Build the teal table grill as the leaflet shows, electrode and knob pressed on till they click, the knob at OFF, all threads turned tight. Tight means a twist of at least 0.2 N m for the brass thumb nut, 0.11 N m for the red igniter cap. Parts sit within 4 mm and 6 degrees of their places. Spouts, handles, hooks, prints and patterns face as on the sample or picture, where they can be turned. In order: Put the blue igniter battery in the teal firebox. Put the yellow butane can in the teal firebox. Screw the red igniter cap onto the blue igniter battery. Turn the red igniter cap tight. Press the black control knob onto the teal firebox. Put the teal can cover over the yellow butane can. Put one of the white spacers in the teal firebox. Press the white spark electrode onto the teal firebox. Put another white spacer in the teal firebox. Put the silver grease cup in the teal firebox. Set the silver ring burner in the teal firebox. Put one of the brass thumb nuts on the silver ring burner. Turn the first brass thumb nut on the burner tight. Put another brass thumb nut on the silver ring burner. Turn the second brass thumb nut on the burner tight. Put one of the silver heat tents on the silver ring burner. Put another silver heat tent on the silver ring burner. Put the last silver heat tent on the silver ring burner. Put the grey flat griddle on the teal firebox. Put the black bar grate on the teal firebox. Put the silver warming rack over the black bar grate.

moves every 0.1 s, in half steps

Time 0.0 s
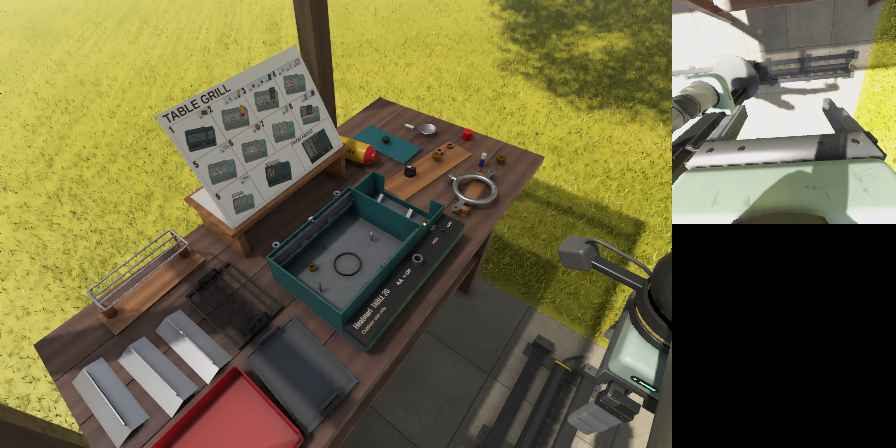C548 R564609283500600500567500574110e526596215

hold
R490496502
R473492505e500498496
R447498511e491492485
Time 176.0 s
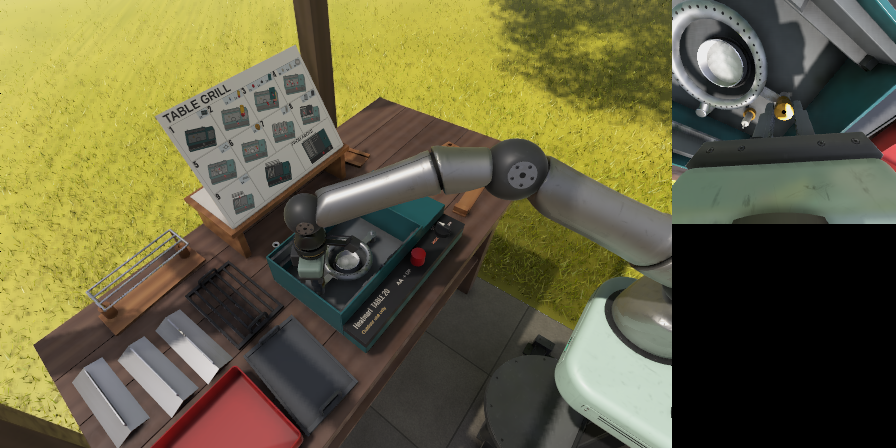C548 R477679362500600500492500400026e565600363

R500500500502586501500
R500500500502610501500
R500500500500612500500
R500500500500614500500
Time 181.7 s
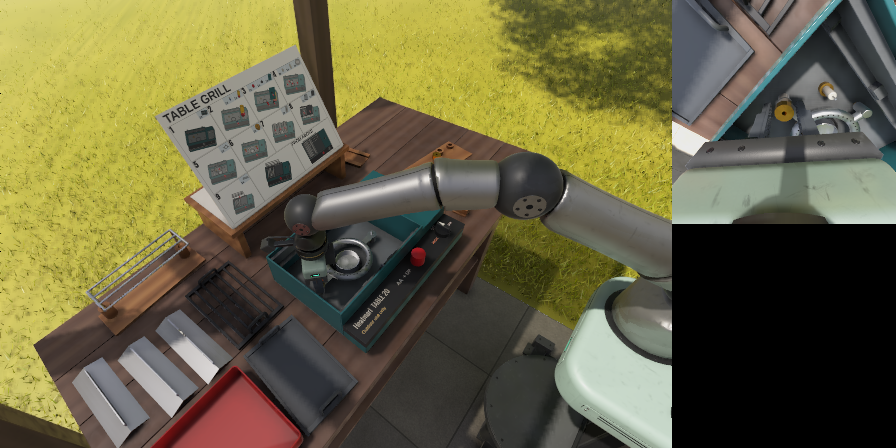C548 R477679362500600500477500597034e562596348

R500500500500386500500
R500500500500386500500
R500502500500386500500
R500500500500386500500
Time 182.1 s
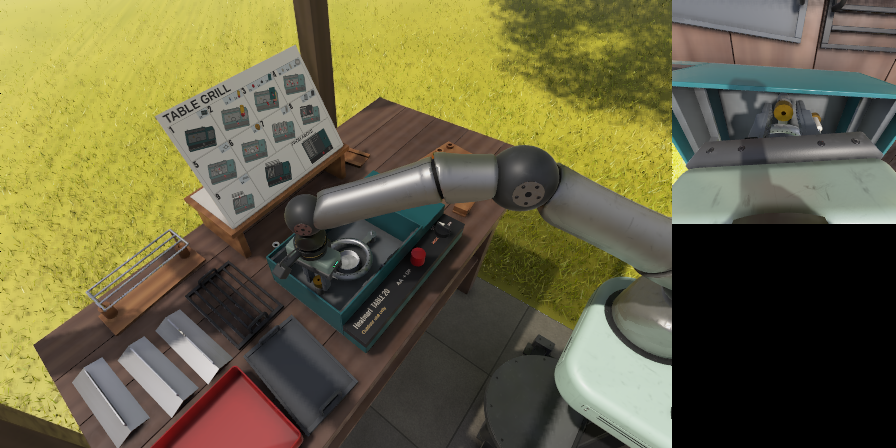C548 R477679362500600500411500545034e563596353

R500500500500386500500
R500500500500386500500
R500500500500386500500
R500500500500386500500
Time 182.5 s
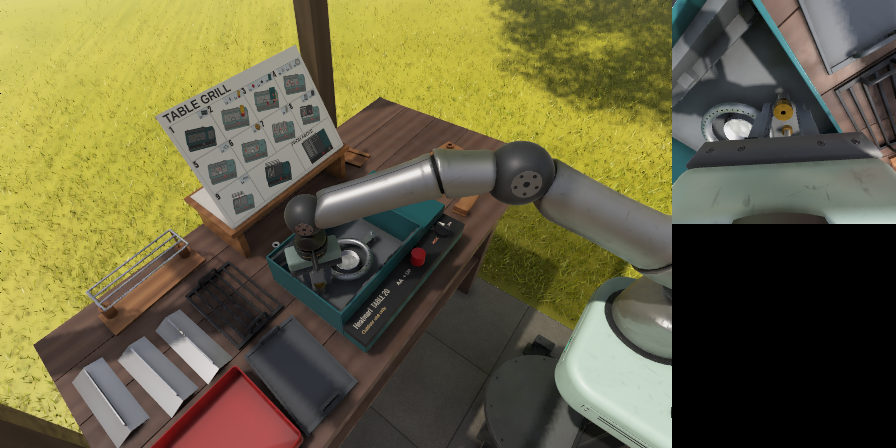C548 R477679362500600500408500461034e564598357

R500500500500384500500
R500500500500386500500
R500500500500386500500
R500500500500390500500
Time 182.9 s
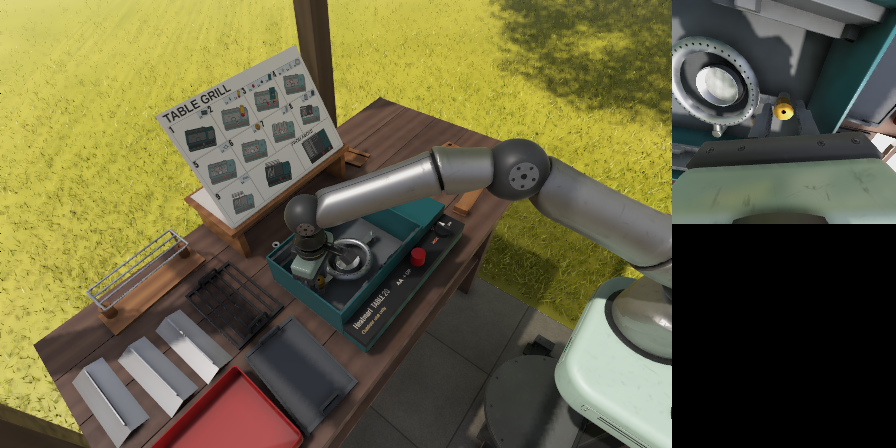C548 R477679362500600500470500405034e565600362

R500500500500424500500
R500500500500470500500
R500500500
hold
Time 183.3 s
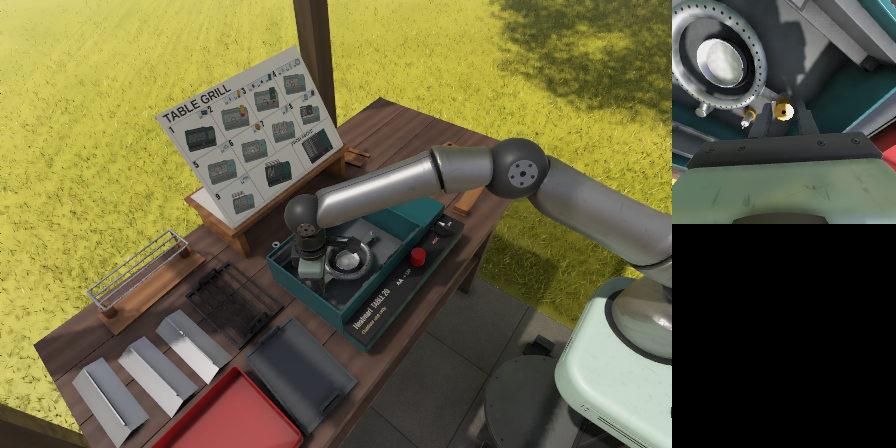C548 R477679362500600500493500400034e565600363

R500500500500500500466
hold
hold
hold
R500500500500504500500
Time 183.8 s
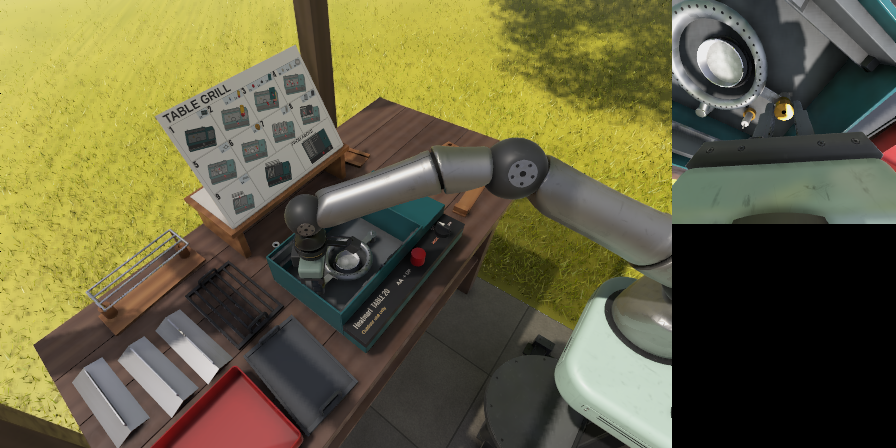C548 R477679362500600500493500400025e565600363

R500500500500540500500
R500500500500586500500
R500500500500608500500
R500500500500614500500
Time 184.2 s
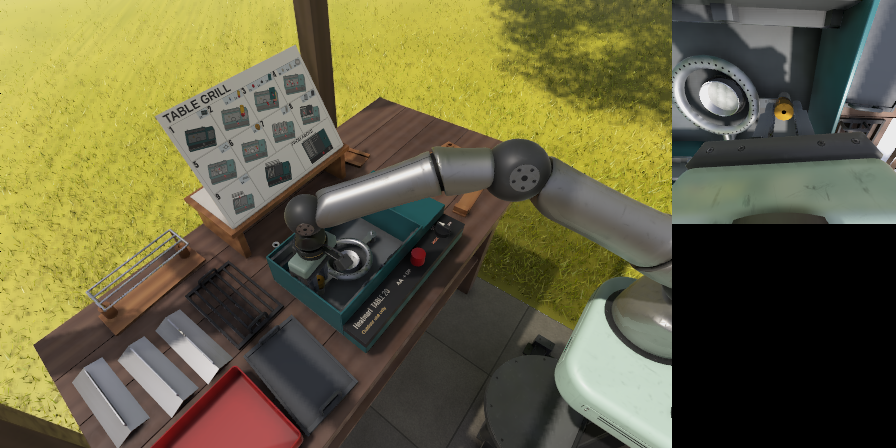C548 R477679362500600500435500424025e565599361

R498500499500614500500
R498500499500614500500
R498500499500616500500
R498500499500616500500
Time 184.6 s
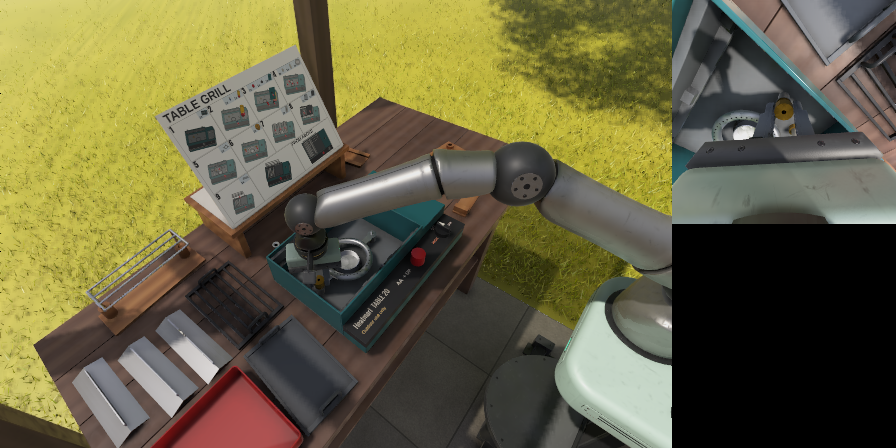C548 R477679362500600500400500501025e564597356

R498500499500616500500
R498500499500616500500
R498500499500614500500
R498500499500614500500
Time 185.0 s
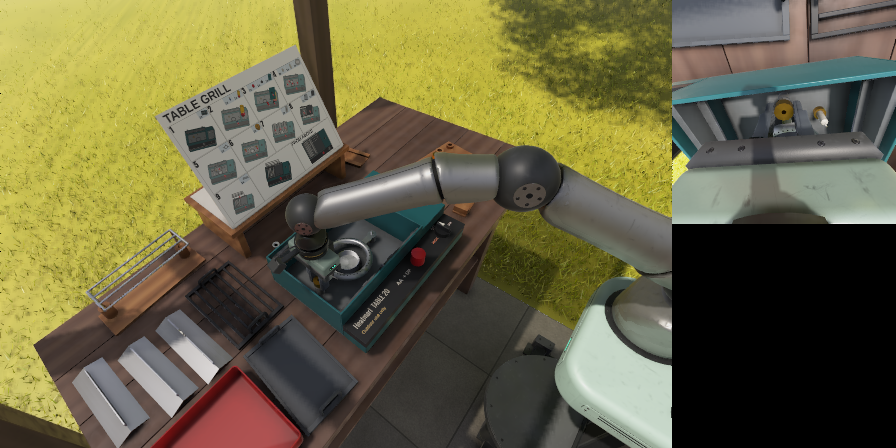C548 R477679362500600500436500577025e563596352

R496500498500616500500
R496500498500616500500
R496500498500614500500
R497500501500614500500
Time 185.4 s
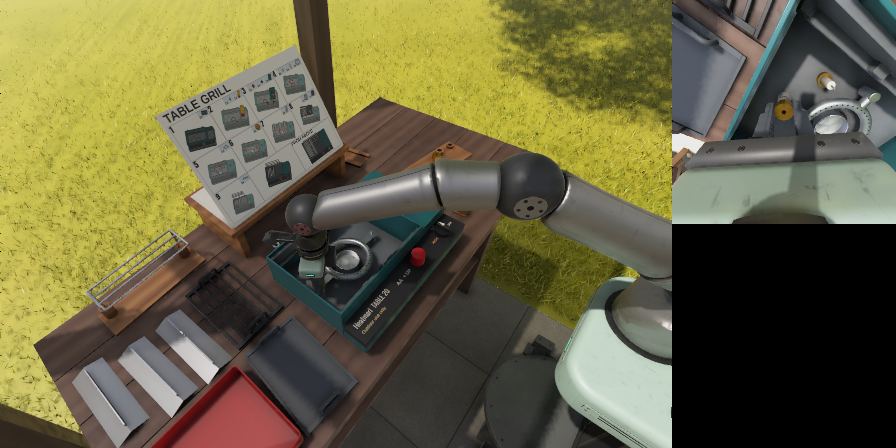C548 R477679362500600500518500598025e563595347

R497502501500614500500
R497502501500616500500
R497502501500616500500
R497502501500614500500
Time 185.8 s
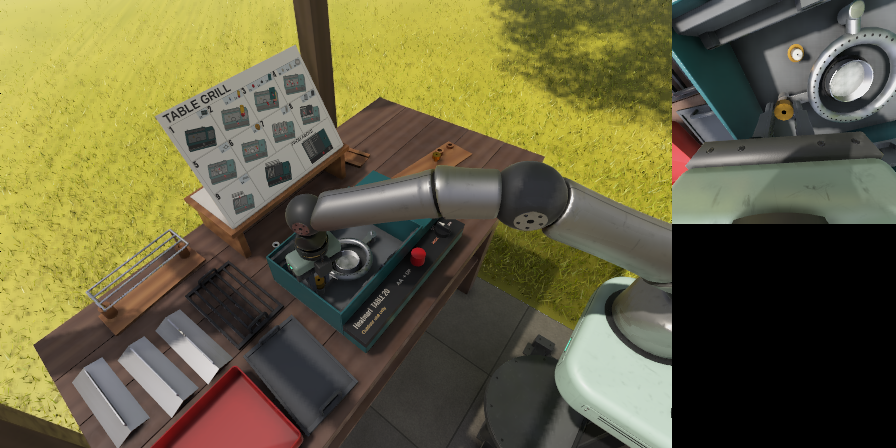C548 R477679362500600499587500549025e562596343

R497502501501614498500
R497502501501612498500
R497502501502576501500
R497500501502530501500
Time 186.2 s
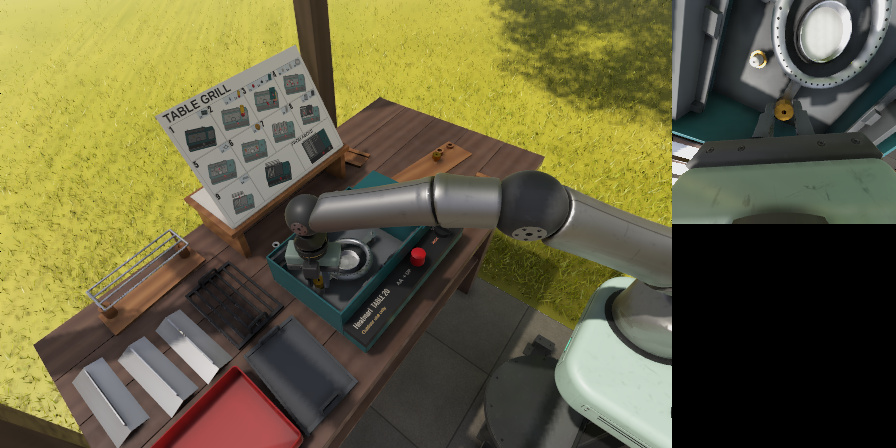C548 R477679362500600500599500485025e561596338

hold
hold
R499502502500542500500
R499502502500586500500
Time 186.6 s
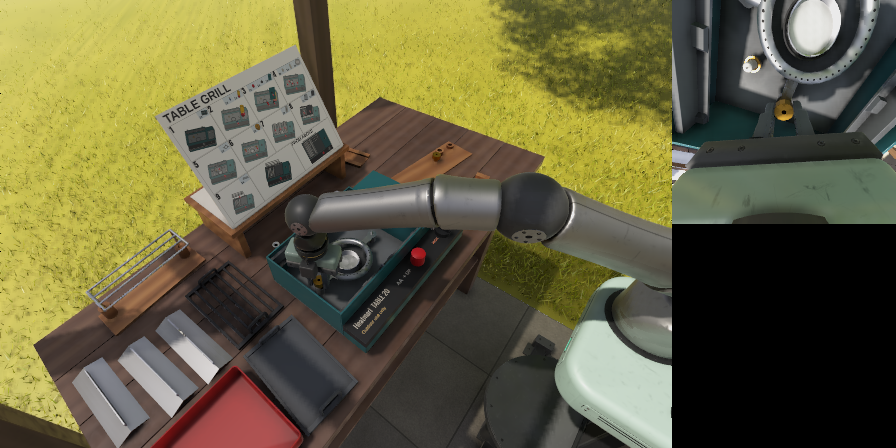C548 R477679362500600500593500462025e560597338

R499502502500602500500
R499502502500604500500
R499502502501604498500
R499502502501604498500
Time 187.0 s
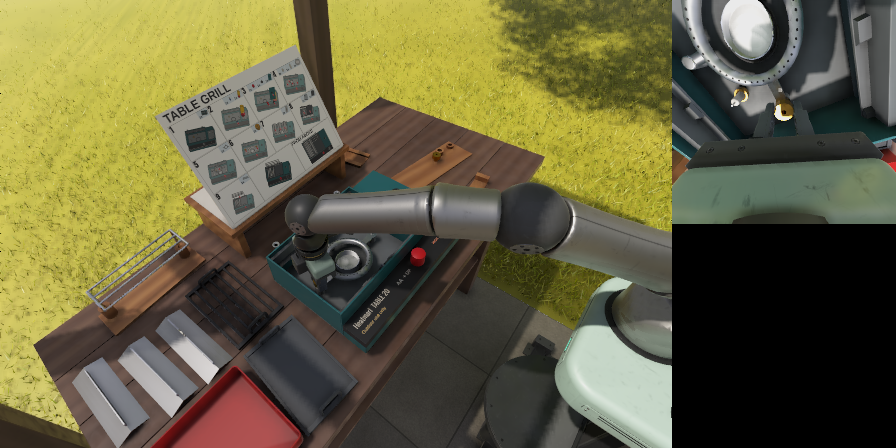C548 R477679362500600500540500408025e560598334

R500502500500604500500
R500502500500598500500e496512476
R500502500501562498500
R500502500503524499500
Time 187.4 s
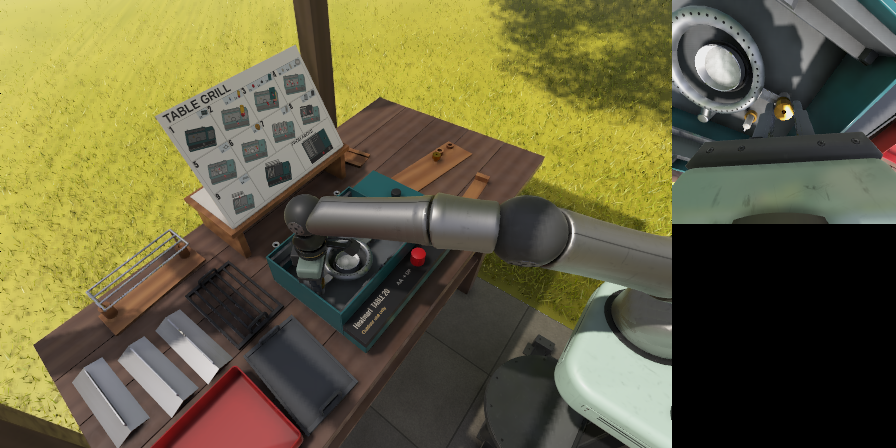C548 R477679362500600500485500401025e558600330

R500502500500504500500
hold
hold
R500502500500500500510
R500502500500500500509
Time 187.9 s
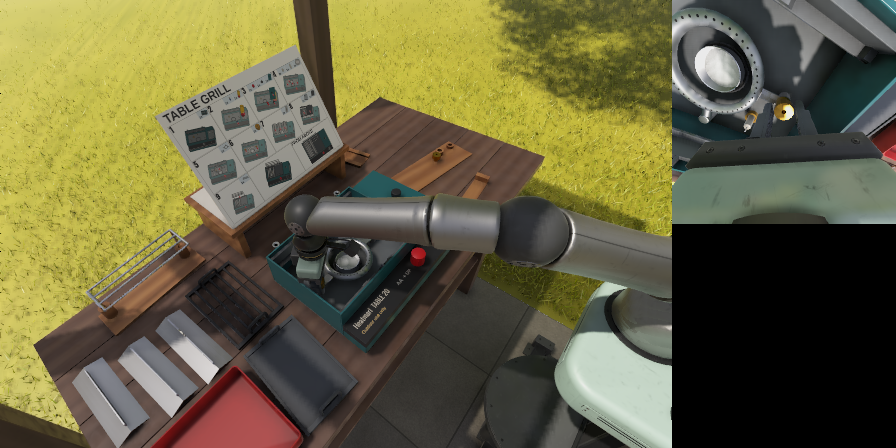C548 R477679362500600500484500401035e558600330

hold
hold
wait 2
R500498500500456500500
R500498500500410500500
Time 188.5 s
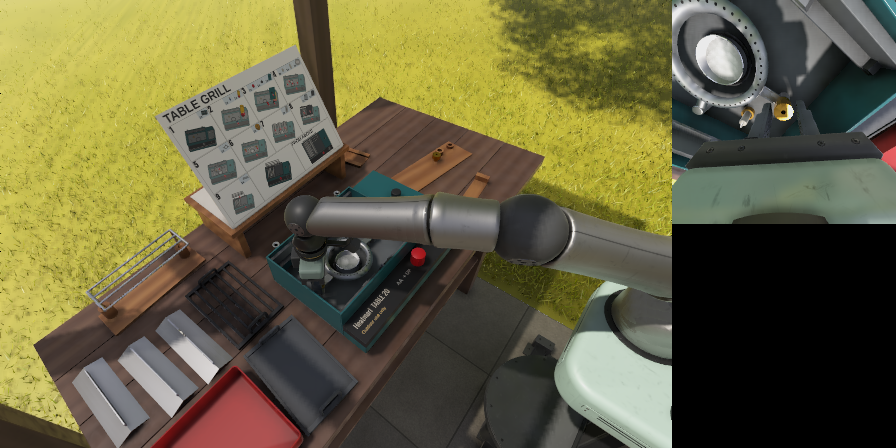C548 R477679362500600500507500400034e559600330

R502500501500396500500
R500502500500402500500
R500500500500438500500
R500498500
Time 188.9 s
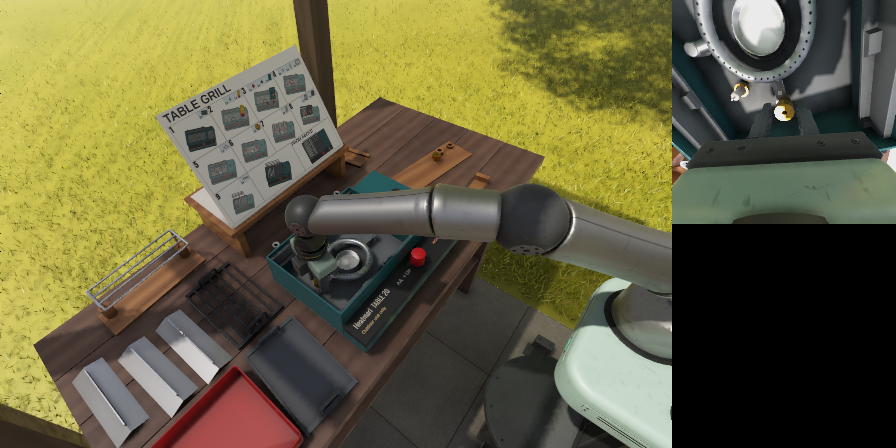C548 R477679362500600500560500420034e560598334

hold
hold
R500500500500500500466
hold
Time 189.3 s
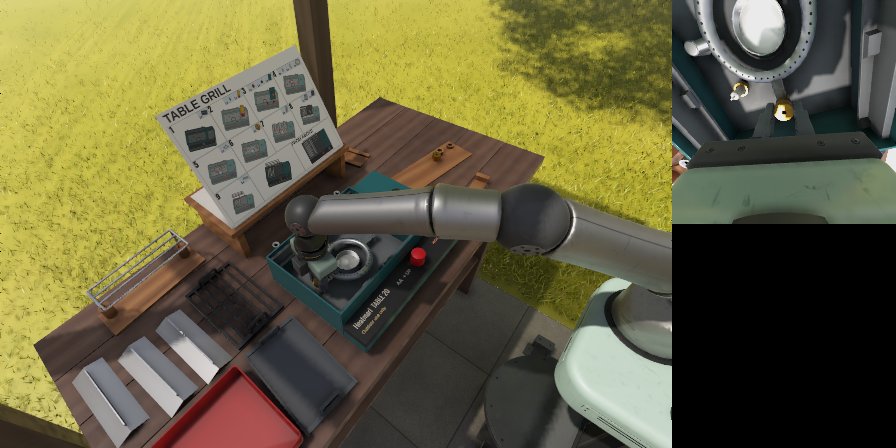C548 R477679362500600500560500420026e560598334

hold
hold
R499500502500506500500
R499500502500538500500
R500500500500576500500
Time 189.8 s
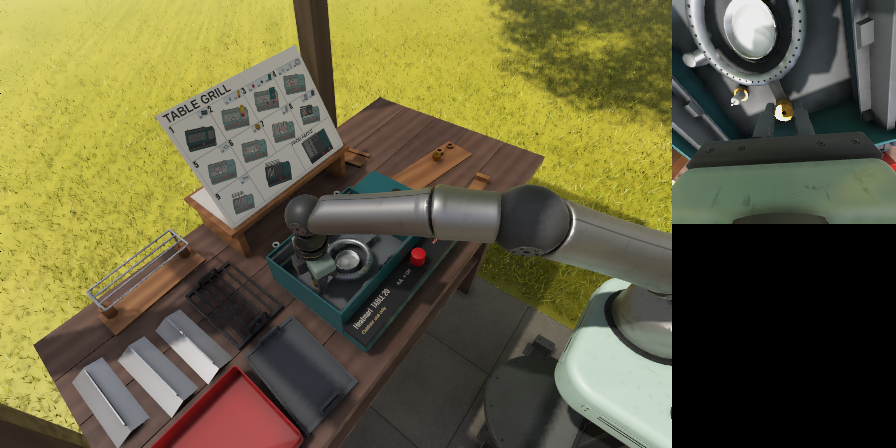C548 R477679362500600500544500410026e559598333

R498500499500592500500
R498502499500588500500
R500502500500556500500
R502502501500520500500
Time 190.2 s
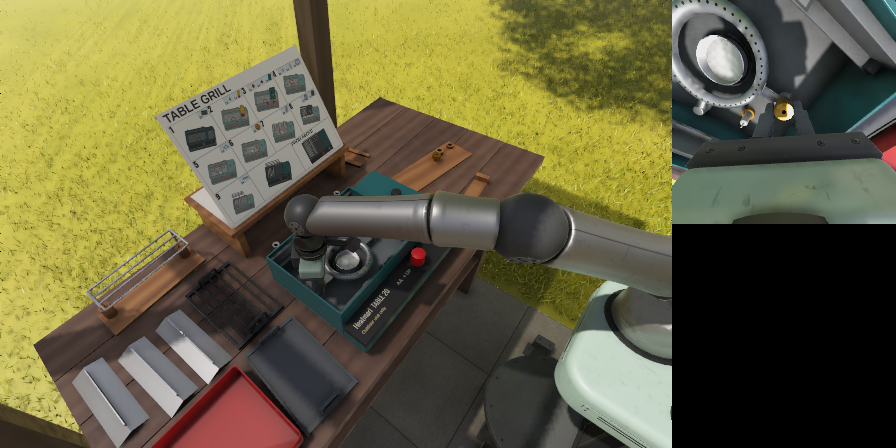C548 R477679362500600500496500400026e559600331

hold
R500502500500502500500
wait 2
R500502500500500500510
R500502500500500500508
